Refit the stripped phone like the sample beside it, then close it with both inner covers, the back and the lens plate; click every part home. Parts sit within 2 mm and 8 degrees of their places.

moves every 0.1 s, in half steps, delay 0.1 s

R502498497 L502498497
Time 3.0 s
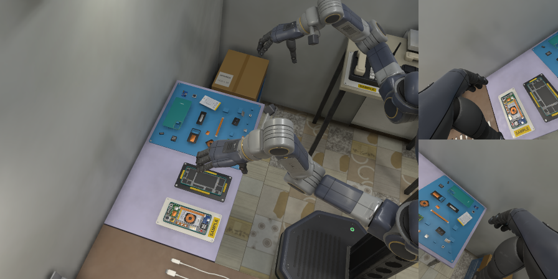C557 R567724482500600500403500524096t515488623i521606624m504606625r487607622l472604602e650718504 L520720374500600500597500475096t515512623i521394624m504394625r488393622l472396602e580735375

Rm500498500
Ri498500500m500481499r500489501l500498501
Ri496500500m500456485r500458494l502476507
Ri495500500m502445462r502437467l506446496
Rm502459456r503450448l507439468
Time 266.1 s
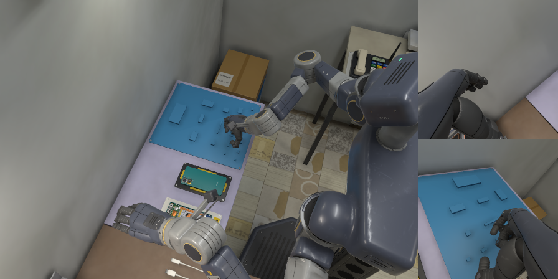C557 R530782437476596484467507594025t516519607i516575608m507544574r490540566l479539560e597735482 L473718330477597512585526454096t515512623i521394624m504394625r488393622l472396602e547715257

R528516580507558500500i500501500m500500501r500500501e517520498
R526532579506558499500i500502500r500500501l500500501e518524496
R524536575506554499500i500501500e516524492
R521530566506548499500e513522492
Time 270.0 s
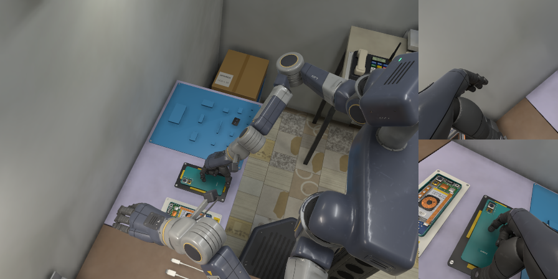C557 R519794398504595469406514530048t515503625i515589625m507544574r490540566l479539560e581731474 L473718330477597512585526454096t515512623i521394624m504394625r488393622l472396602e547715257

R513540500
R511538498i499501501
hold
Ri498502501
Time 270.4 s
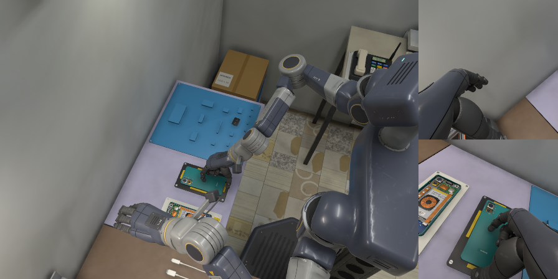C557 R519795399500595470405509530048t515503625i516589625m507544574r490540566l479539560e583733474 L474718330477597512585526454096t515512623i521394624m504394625r488393622l472396602e547715257

hold
R508534499
R504516501
R500496500e485482496
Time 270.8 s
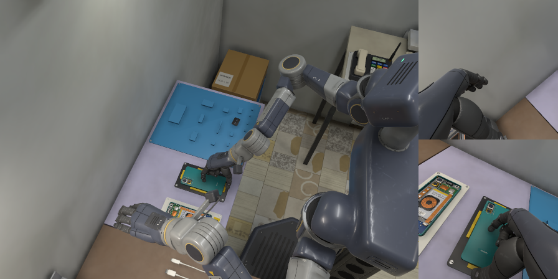C557 R519795398499595470405509531048t515503625i515590625m507544574r490540566l479539560e583733474 L474718330477597512585526454096t515512623i521394624m504394625r488393622l472396602e547715257

R499492502i498502500e487480498
R502490504498502493500t500501499i499499498
R512486521500514497500t501507493i501491487
R519484542500528500500t501511484i502489484
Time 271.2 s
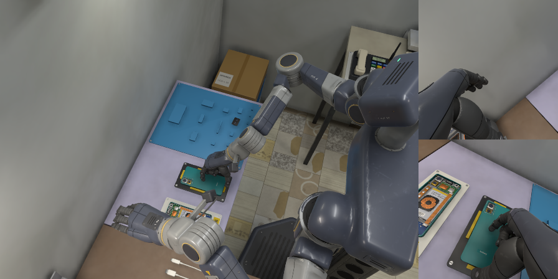C557 R519793399504595470406514531048t515504624i514591625m507544574r490540566l479539560e581731474 L472718330478597512585526454096t515512623i521394624m504394625r488393622l472396602e547715257

R526488566500546503500t501510484i502490485e536510522
R532496588502562504500t500508489i500497493e545516523
R535500603504572505500t499503496i500496498e548522519
R539500611506578505500t500503498i500497499e546524515
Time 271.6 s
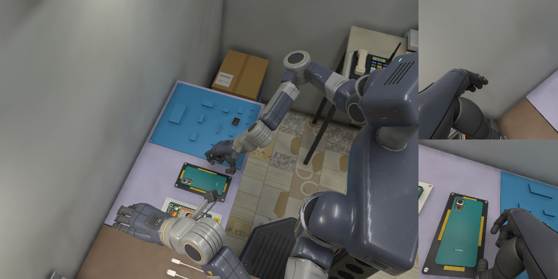C557 R523791413493595471421513561029t517517608i516577608m507544574r490540566l479539560e589733479 L473718330477597512585526454096t515512623i521394624m504394625r488393622l472396602e547715257

R540500614508580503500t500503499m500500499r500500499l500500499e540524507
R538500613508582503500t500501500m499500500r500501500l501500500e533524502
R537500612509582502500t500501500i500498500m500500499e528524499
R535502611510580500500i500499500m500500501r500500501e522524497
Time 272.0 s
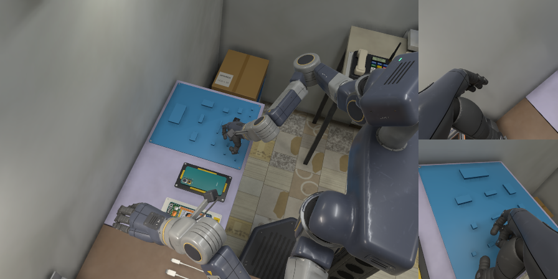C557 R531791438475596485470507595024t516520606i516574607m506544574r490540566l479539559e599738481 L473718330477597512585526454096t515512623i521394624m504394625r488393622l472396602e547715257

R532500604508574499500i500498500m500500499r500500499e517518498
R529500591507566498500i500501500m500500501r500499500e512514497
R522506568506550499500t500499500e508512496
R515510546504532498500
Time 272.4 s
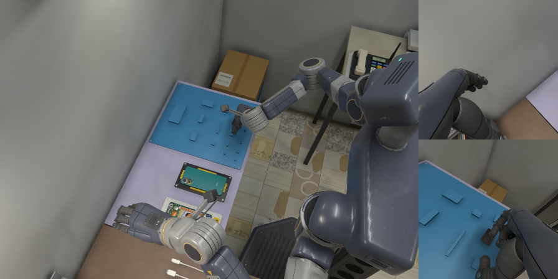C557 R537791461473596505526502597023t516520606i517573607m506544574r490540566l479539560e604742481 L473718330477597512585526454096t515512623i521394624m504394625r488393622l472396602e547715257

R509504524503516500500
hold
hold
R501500498500500500500
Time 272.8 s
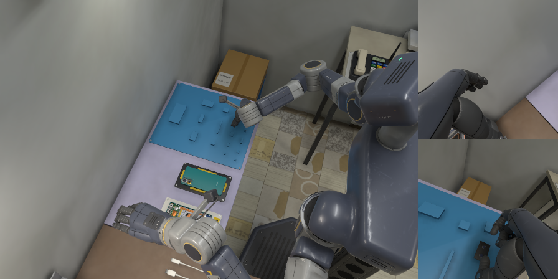C557 R539792468475596511540500592024t516520606i516574607m506544575r490540566l479539560e604744480 L473718330477597512585526454096t515512623i521394624m504394625r488393622l472396602e547715257

R501504498
R502518501
R503530502
R503532502
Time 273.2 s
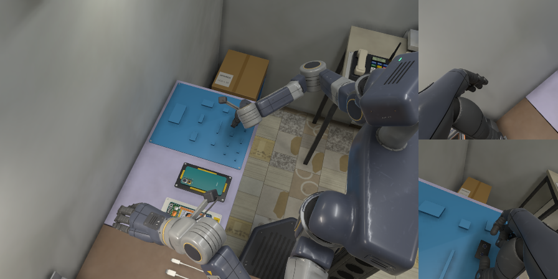C557 R539794468475596511540500592024t516520606i516574607m506544575r490540566l479539560e605744480 L473718330477597512585526454096t515512623i521394624m504394625r488393622l472396602e547715257

R502528501
R503520500
R503510500
R502504501
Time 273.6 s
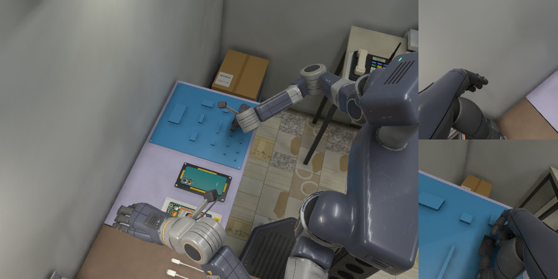C557 R539800468475596511540500592024t516520606i516574607m506544575r490540566l479539560e606747479 L473718330477597512585526454096t515512623i521394624m504394625r488393622l472396602e547715257

hold
hold
Rt501503500i501496500
Rt501504500
Ri500495500
